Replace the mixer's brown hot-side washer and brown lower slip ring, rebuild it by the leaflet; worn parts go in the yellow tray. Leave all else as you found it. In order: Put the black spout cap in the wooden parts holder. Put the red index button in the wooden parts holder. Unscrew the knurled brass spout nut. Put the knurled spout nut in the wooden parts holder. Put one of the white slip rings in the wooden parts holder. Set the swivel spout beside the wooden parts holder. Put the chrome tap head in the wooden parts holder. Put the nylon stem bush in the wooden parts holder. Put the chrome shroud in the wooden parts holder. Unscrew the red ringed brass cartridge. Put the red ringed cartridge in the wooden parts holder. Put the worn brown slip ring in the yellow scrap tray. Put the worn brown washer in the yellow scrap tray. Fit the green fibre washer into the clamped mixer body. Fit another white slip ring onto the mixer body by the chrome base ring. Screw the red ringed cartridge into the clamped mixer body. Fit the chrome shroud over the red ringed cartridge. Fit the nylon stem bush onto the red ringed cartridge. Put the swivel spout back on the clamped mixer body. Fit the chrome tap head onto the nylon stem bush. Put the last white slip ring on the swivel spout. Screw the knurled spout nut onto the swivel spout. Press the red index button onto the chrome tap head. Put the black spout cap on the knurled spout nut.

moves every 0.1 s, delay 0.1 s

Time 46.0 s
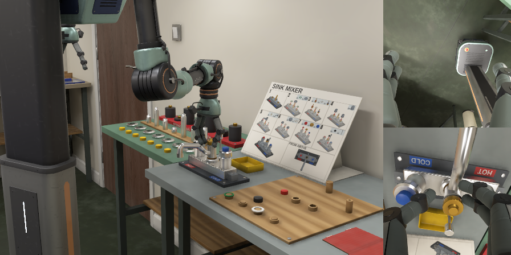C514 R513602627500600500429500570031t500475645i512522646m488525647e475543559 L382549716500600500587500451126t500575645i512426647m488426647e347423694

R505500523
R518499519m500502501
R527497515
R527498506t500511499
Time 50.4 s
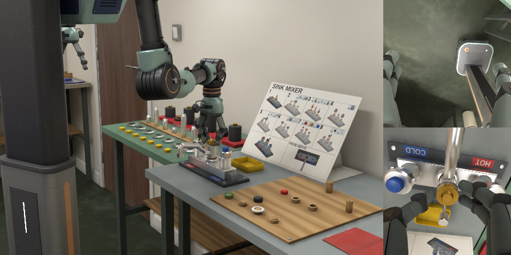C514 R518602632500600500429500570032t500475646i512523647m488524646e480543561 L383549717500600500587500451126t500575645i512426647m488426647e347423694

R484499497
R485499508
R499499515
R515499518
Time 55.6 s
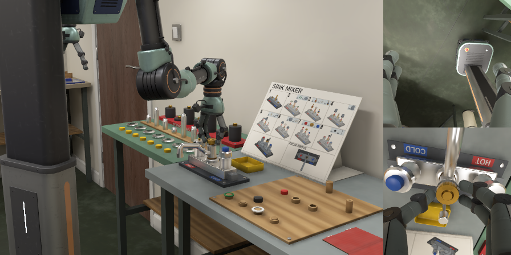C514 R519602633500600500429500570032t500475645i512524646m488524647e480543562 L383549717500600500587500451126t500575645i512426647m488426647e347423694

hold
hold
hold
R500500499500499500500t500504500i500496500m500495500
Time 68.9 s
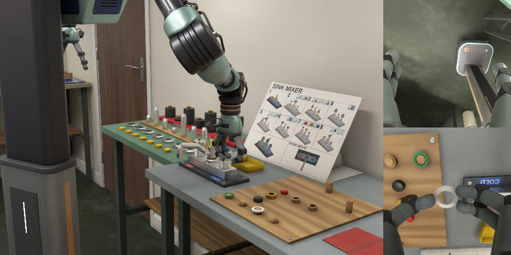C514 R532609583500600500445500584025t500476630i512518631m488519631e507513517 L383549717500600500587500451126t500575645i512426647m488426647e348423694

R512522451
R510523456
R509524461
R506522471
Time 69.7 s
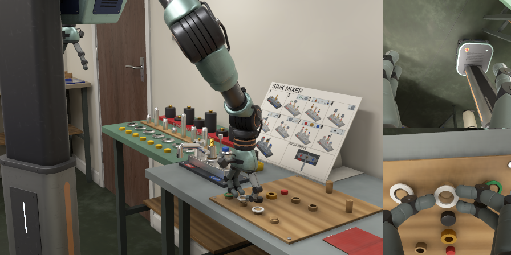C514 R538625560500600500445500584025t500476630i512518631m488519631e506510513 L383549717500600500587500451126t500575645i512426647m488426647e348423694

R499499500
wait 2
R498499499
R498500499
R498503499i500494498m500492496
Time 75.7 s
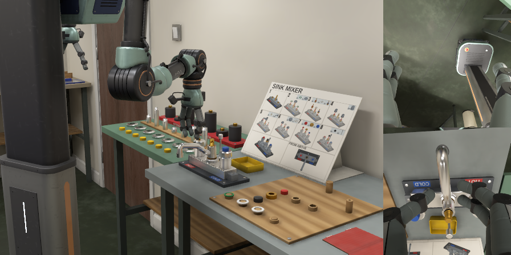C514 R502594622500600500445500584031t500475645i512522646m488522646e464542553 L383549717500600500587500451126t500575645i512426647m488426647e347423694

hold
R501505499i500501500m500501500
R502515498500499500500
R502520498500498500500
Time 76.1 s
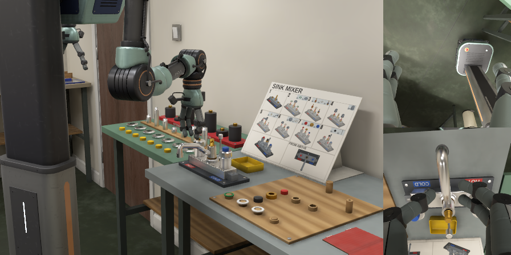C514 R502595622500600500445500584031t500475645i512524647m488524647e464542552 L383549717500600500587500451126t500575645i512426647m488426647e348423694

R501520498500497500500
R501515498
hold
hold
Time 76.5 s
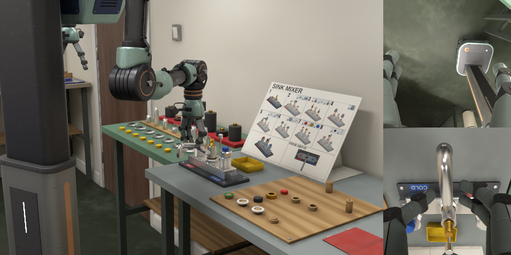C514 R503603622500600500443500582032t500475645i512524647m488524647e465542552 L383549717500600500587500451126t500575645i512426647m488426647e347423694

hold
Rt500504500i500494500m500495500
hold
Rt500504500i500494500m500495500
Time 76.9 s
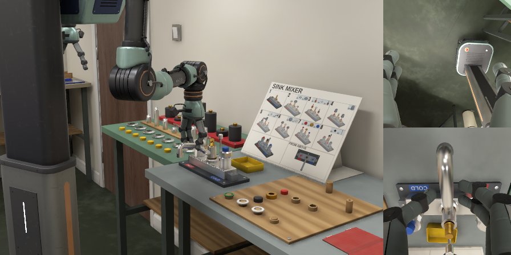C514 R503603622500600500443500582026t500478645i512520647m488521647e465542552 L383549717500600500587500451126t500575645i512426647m488426647e347423694

Rt500504501i500494500m500495500
Rt500504501i500494500m500495500
Rt500505500i500494500m500495500
Rt500506500i500494500m500494500
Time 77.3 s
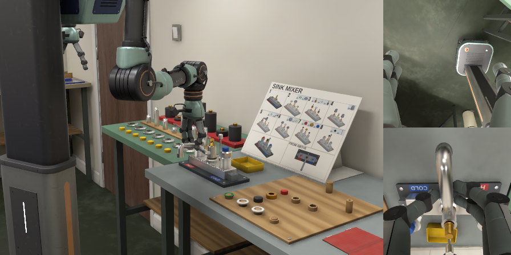C514 R503603622500600500443500582016t500482646i512515647m488516647e465542552 L383549717500600500587500451126t500575645i512426647m488426647e347423694

Rt500501499i500499499m500494499
Rt500506497i500495497m500496498
Rt500515493i500488494m500490495
Rt500524489i500482493m500485493
Rt500524488i500482492m500483492
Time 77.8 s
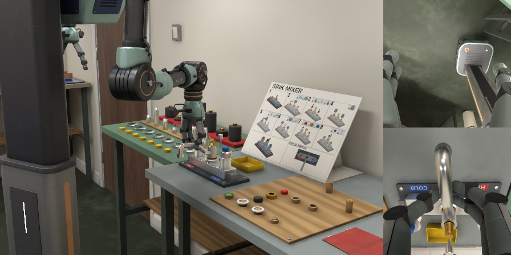C514 R503603622500600500443500582012t500484645i512513646m488514646e465542552 L383549717500600500587500451126t500575645i512426647m488426647e347423694

R500498499i500482492
R500495499501500501500t500523489
R500493499
R500493499501500501500i500481492
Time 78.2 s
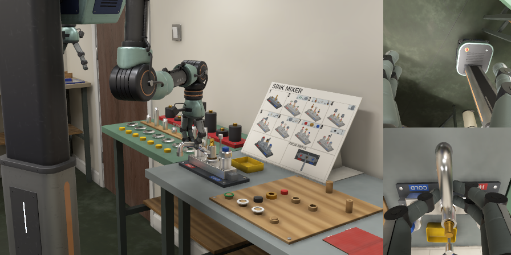C514 R503601622499600501443499582012t500484645i512513646m488513646e465542551 L383549717500600500587500451126t500575645i512426647m488426647e347423694

R500495499
R500496498
hold
hold
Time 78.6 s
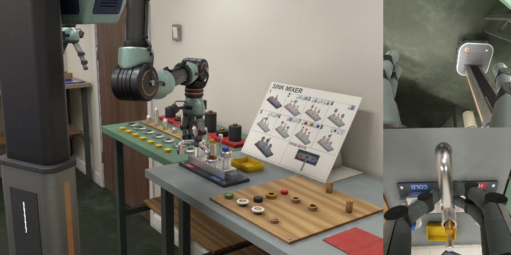C514 R503600622499600501443498582012t500484645i512513646m488514646e466542551 L383549717500600500587500451126t500575645i512426647m488426647e347423694

hold
R500492499
R500485499
R499479499
R499477499
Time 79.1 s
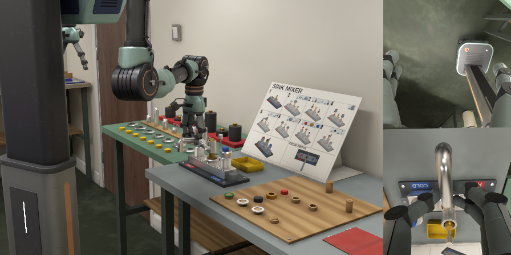C514 R503596622499600501443498582012t500484645i512513646m488514646e466542551 L383549717500600500587500451126t500575645i512426647m488426647e347423694

R500476499
R500476499
R500478499
R502481497
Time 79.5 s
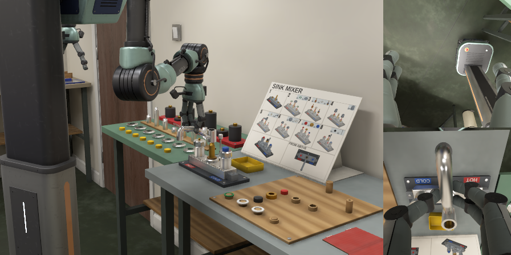C514 R503587622499600501443498582012t500484645i512513647m488514646e468542552 L383549717500600500587500451126t500575645i512426647m488426647e347423694

R511488492
R521494487
R532500480501500500500
R540503475501500499500
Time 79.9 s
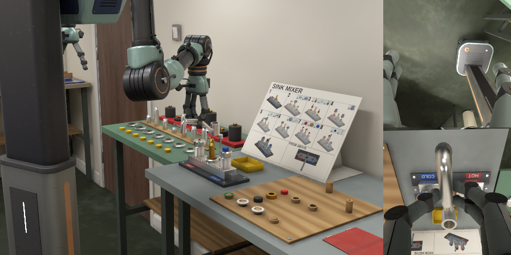C514 R509582619499600501443498582012t500484645i512513647m488514646e484538543 L382549717500600500587500451126t500575645i512426647m488426647e347423694

R544506472
R546508471501501499500
R546509470
R546508471501501499500
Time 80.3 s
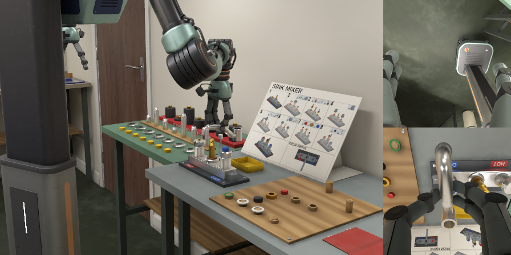C514 R528586607500600502443498582012t500484645i512513647m488514646e511519527 L383549717500600500587500451126t500575645i512426647m488426647e347423694

R548508471
R547508471501500499500
R547508471502500499500
R546508471
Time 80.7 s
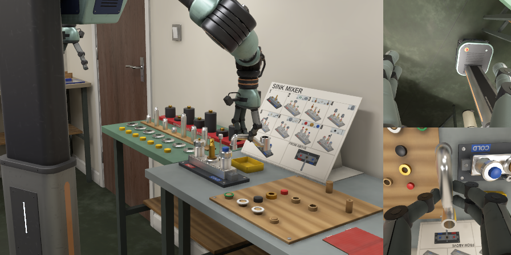C514 R549590595501600503444498583012t500484645i512513647m488514646e528498523 L383549717500600500587500451126t500575645i512426647m488426647e347423694

R546508471501500498500
R546508471501501498500
R547510470
R544512473501500498500
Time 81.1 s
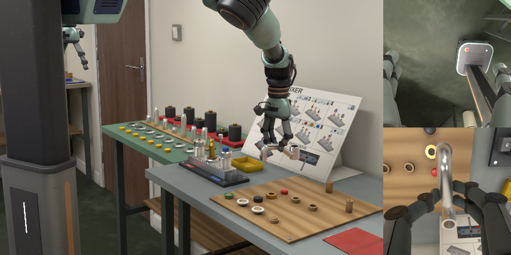C514 R569595583502600505445497583012t500484645i512513647m488514646e531494524 L383549717500600500587500451126t500575645i512426647m488426647e347423694

R540515475
R534517478
R520517487500501499500
R508515494
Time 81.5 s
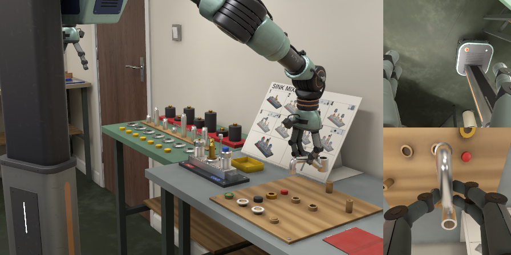C514 R586602573503600506445496583012t500484645i512513647m488514646e528504530 L383549717500600500587500451126t500575645i512426647m488426647e347423694

R502509498
R499502499
hold
hold
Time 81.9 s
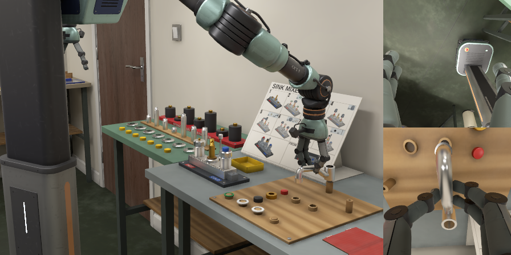C514 R587606572504600506445497584012t500484645i512513647m488514646e527507531 L383549717500600500587500451126t500575645i512426647m488426647e347423694

hold
hold
hold
R498497500
hold
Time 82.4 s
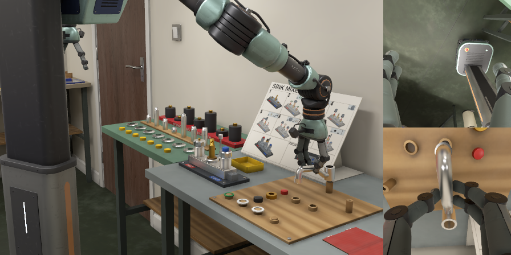C514 R587606572504600506445497584012t500484645i512513647m488514646e527507531 L383549717500600500587500451126t500575645i512426647m488426647e347423694

hold
hold
R499500500
R499502500499500499500
R498504500
